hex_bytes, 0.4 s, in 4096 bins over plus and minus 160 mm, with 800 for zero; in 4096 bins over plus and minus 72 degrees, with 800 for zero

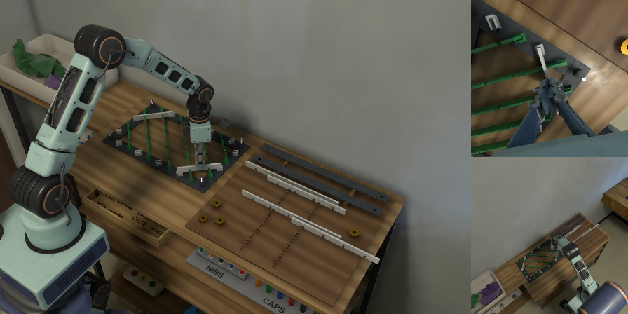R -119 1098 1176, -4 100 -2, 19 -1 -98, 4. Base. Camera 1147, 0 67 74, 100 0 0

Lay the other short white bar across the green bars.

7FE8048647F982B802FFF800800800
